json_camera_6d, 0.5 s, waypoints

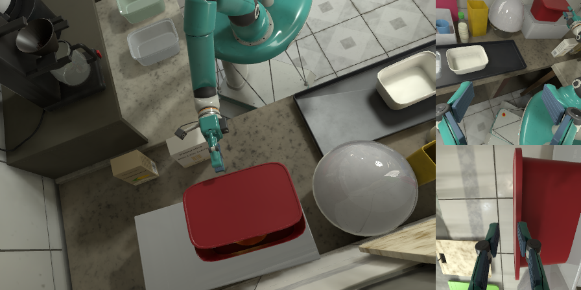R 0 51 800, 17 89 -42, 20 39 90, 28. L 482 -628 798, -10 95 28, -99 -10 -4, 96. Camera 1068, -18 -32 -93
{"right": {"position": [0.000, 0.051, 0.800], "rotation": [-0.967, 0.232, 0.110, 0.196, 0.391, 0.899], "gripper": 0.028}, "left": {"position": [0.482, -0.628, 0.798], "rotation": [0.011, 0.286, -0.958, -0.995, -0.096, -0.040], "gripper": 0.096}}

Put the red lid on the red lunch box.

{"right": {"position": [0.026, 0.078, 0.779], "rotation": [-0.966, 0.238, 0.102, 0.178, 0.320, 0.931], "gripper": 0.028}, "left": {"position": [0.483, -0.628, 0.798], "rotation": [0.012, 0.285, -0.958, -0.995, -0.096, -0.040], "gripper": 0.096}}
